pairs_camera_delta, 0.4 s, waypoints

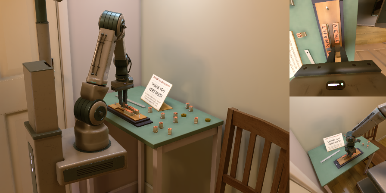R -114 28 2164, 1 94 34, -81 21 -55, 15. Base. Camera 843, 0 -94 -34

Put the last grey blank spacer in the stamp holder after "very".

position x=+1 y=+2 z=+1 rotation rx=+0.0 ry=+0.1 rz=+0.1 grip=-3 | base forward=+0 left=+0 turn_left=+0.0
